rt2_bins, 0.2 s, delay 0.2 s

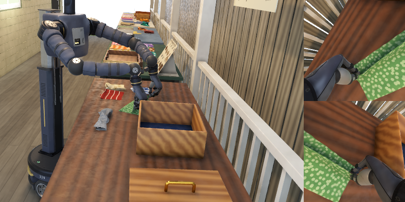R 626 -154 45, -40 -2 -92, 92 4 -40, 0, tips 15 42 125, 24 50 126, 9 51 127, -10 43 56, -22 42 51. L 616 87 45, -40 -2 -92, -92 -3 40, 0, tips 13 -42 124, 24 -48 125, 4 -49 127, -10 -43 56, -22 -42 51. Base. Camera 1338 -1705 686, -35 88 -33, 92 39 8

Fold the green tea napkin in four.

0 130 128 123 129 130 128 255 128 128 128 128 128 128 128 128 128 128 128 128 128 128 128 130 128 123 128 130 128 255 128 128 128 128 128 128 128 128 128 128 128 128 128 128 128 128 128 128
